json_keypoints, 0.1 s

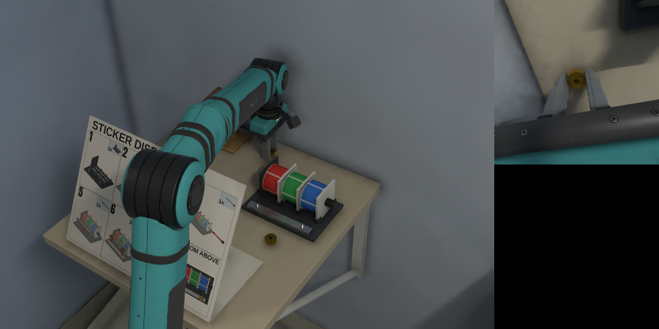R 823 35 843, 0 0 -100, -99 17 0, 25. Base. Camera -402 -466 1946, 69 32 -65, 38 -92 -5
{"arm": {"points": [823.6, 34.6, 963.0, 845.7, 30.8, 842.9, 801.0, 38.6, 843.0]}, "base": [0.0, 0.0, 0.000]}

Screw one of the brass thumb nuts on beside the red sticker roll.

{"arm": {"points": [809.2, 52.4, 989.6, 819.0, 50.8, 869.6, 799.3, 54.2, 869.6]}, "base": [0.1, 0.1, 0.000]}
